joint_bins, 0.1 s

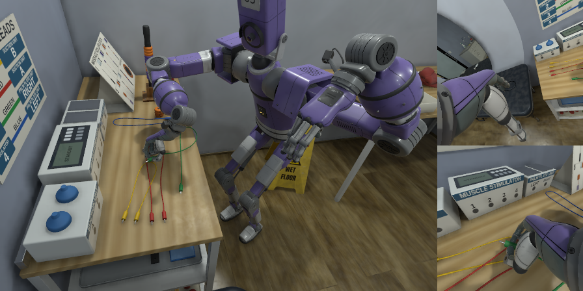R joints 115 28 -98 110 -132 97 -9, 551 -62 834, 42 34 -84, 28 -93 -23, 1, tips 18 37 105, 18 61 107, 6 45 62, -10 43 56. L joints 37 94 48 113 99 -103 26, 372 390 1165, 0 0 -100, -100 0 0, 96, tips 15 12 123, 21 -106 124, 4 -106 125, -13 -107 122. Torso joints 338. Base. Camera 828 603 1517, -52 -57 -64, -78 62 8

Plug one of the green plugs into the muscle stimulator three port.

127 133 129 120 132 124 131 0 128 128 128 128 128 128 128 128 128 128 128 128 128 126 127 129 127 128 128 255 128 128 128 128 128 128 128 128 128 128 128 128 130 128 128 128
